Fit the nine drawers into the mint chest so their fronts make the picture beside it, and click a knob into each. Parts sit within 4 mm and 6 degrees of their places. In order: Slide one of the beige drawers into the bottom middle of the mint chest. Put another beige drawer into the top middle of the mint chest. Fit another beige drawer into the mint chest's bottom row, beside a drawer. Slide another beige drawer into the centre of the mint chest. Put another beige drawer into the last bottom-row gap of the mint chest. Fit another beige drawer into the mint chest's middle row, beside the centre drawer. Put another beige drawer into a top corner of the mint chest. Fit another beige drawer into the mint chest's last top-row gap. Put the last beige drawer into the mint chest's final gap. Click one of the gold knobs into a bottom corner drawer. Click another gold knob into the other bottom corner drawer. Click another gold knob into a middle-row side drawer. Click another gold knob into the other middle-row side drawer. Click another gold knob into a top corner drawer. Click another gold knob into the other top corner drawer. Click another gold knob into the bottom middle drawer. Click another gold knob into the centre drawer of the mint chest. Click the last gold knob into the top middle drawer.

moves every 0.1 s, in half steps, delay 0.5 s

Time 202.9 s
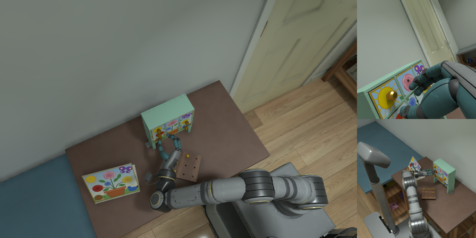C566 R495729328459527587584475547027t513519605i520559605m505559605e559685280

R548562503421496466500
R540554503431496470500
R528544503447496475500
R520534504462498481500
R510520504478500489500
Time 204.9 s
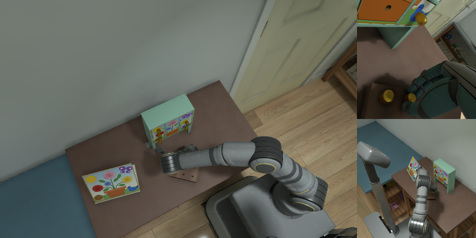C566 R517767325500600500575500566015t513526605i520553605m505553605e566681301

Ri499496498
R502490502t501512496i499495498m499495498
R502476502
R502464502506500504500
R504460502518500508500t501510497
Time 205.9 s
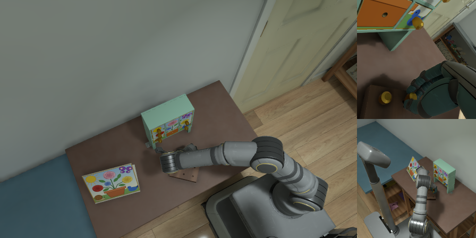C566 R516765325499600501575500566008t513530604i520550605m505550605e567679300

R509426526581500538500
R509428528581498538500
R509430530581496540500
R509434530577494542500
R509438530575494542500
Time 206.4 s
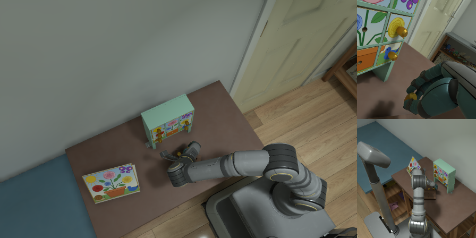C566 R517752329483591539577488563008t513530604i520550605m505550605e573672292

R507446530567496538500
R503458528557498531500
R499472528541498523500
R493484528524498513500
R493492524512500506500
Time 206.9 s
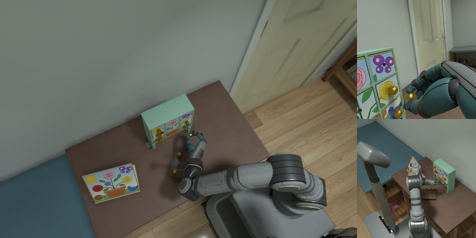C566 R518735336461545581581475553008t513530604i520550605m505550605e573670286

R496498516
hold
hold
hold
R496500508498500498500
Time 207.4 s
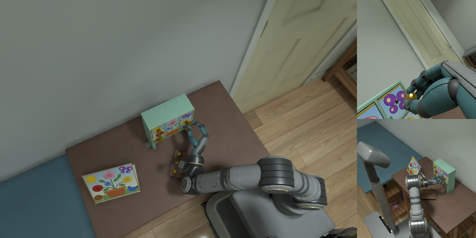C566 R518725342454502589586474545008t513530604i520550605m505550605e568675286

R492500512
R492498514
R496500512498500500500
R500500510
R500500510
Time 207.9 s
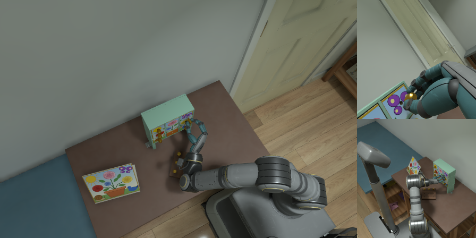C566 R517725344454499589586474544008t513530604i520550605m505550605e567676286

R500500510
R498498510
hold
hold
R500500506
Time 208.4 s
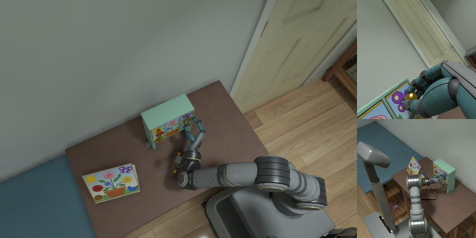C566 R515725346454501589586474544008t513530604i520550605m505550605e567676287

hold
hold
R498500510t501514495i499493498m500492496
R496500516t501515494i498492498
R494500520t501516494
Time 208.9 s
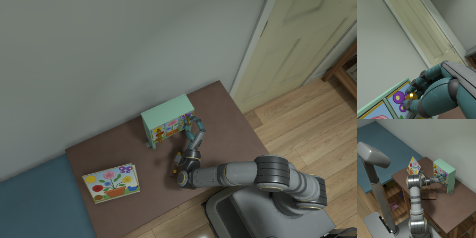C566 R515725347454501589586474544007t513530604i520549605m505550605e567676287

R491500522
hold
hold
hold
R498500512t501508498i500496499m500496499
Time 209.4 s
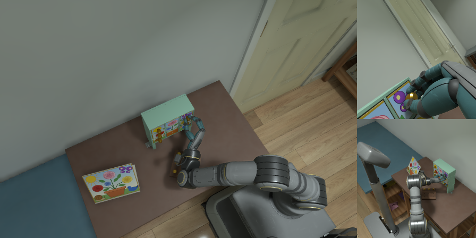C566 R515725348455501589586474544007t513530604i520549605m505549604e566677287

R500500508t499500500i500499500m500499500
R500500506t500499500i500501500m500501500
R500500504t500499500i499502500m500502500
Rt500498500i499503500m500503500
R502500500t500497500i500503500m500503500
R508500488t500491500i500508500m500508500
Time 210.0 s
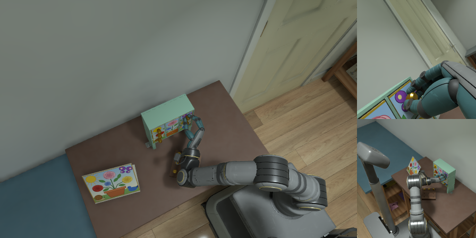C566 R515725348454501589586474544007t513529604i520549605m505549604e566677288

R515500474498500500500t500490500i500509500m500507501
R517500464494498496500t500494500i500506500m500505501
R515504464488498490500t500498500i500502500
R503514460477494477500t500501500
R491528456461490463500
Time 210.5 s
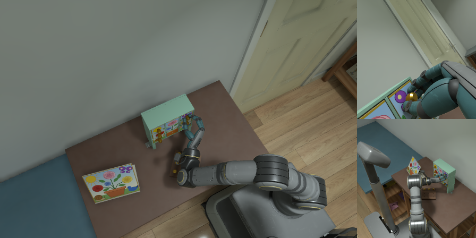C566 R515725348455501589586474544014t513526604i519552605m505553604e566677288

R479540448447486451500
R473550441439486443500
R469554439435484441500
R469556439433482440500
R467558441431480442500
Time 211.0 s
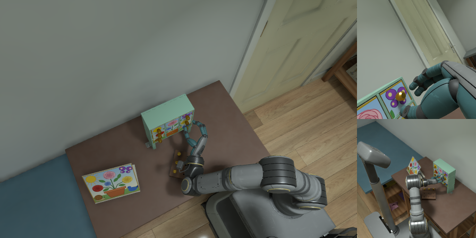C566 R517727340453513587582471549027t513520604i519559605m505559605e569673285

R467558441431478444500
R467560443431476446500
R469558445433474450500
R471554451441476455500
R475546459449480461500
